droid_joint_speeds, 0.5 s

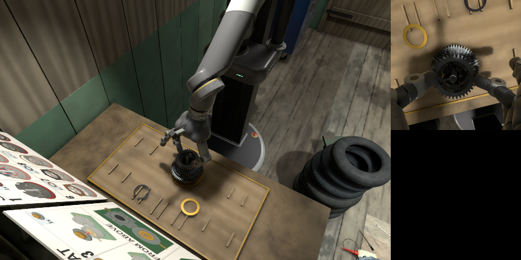R joints -47 28 -39 116 13 34 96, 591 99 124, 26 -6 -96, -32 -95 -2, 58, tips 0 -42 168, 30 95 176, 0 39 168, -30 95 176. Torso joints 755. Camera 1004 364 861, -55 -31 -77, -51 86 2

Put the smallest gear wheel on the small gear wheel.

[0.07, 0.08, 0.09, 0.02, 0.11, -0.11, -0.03, 0.71, 0.000, 0.000, 0.000, 0.000, 0.000, 0.000, 0.000, 0.000, 0.000, 0.000, 0.000, 0.000, 0.000]
